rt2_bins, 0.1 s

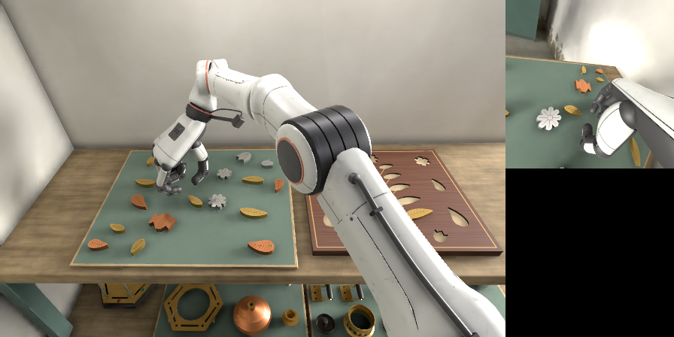R 513 540 29, 3 1 -100, -77 63 -2, 15, tips 24 41 155, 24 93 157, 9 62 105, -14 57 94, -30 55 84. Base. Camera -35 213 605, 74 19 -65, 22 -97 -4

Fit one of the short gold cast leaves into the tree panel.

0 122 122 128 128 128 143 227 128 128 128 128 128 128 128 128 128 128 128 128 128 128 128 128 128 128
